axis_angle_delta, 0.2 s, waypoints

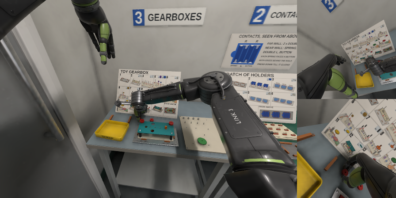R 601 -206 7, -2 -2 -100, 92 -39 -1, 17, tips 16 31 124, 24 63 125, 6 63 125, -10 43 56, -22 42 51. L 516 -80 388, -1 0 -100, -94 33 1, 96, tips 15 12 123, 21 -106 124, 4 -106 125, -13 -107 122, -28 -104 102. Base. Camera 105 -40 446, 79 -37 -50, -42 -91 0

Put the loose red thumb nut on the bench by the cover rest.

right position: 0.0 0.0 0.0; gripper: 1.9; thumb: 0.0 -0.2 0.0; index: 0.0 0.2 0.0; middle: 0.0 0.2 0.0; ring: 0.0 0.0 0.0; little: 0.1 0.0 0.0
left position: 0.0 0.0 0.0; rotation: -0.89 0.45 0.07 0.1
base: 0.0 0.0 0.0
